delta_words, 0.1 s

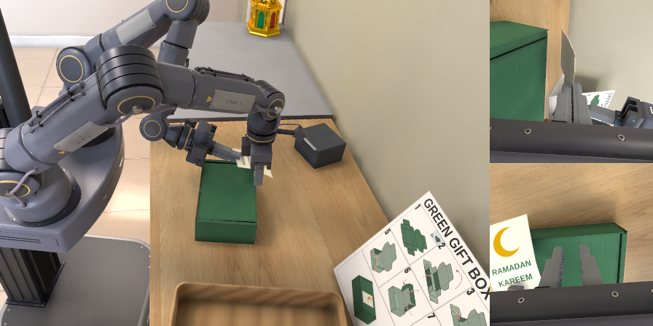R 93 694 755, 5 100 0, 0 0 -100, 20. L 36 705 840, 96 26 -14, 27 -96 5, 0. Base. Camera 842, 6 65 76, 100 -9 0

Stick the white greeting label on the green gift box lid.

L left 43 up 1 near 50 cw 7 tipleft 1 close 1 B500500500
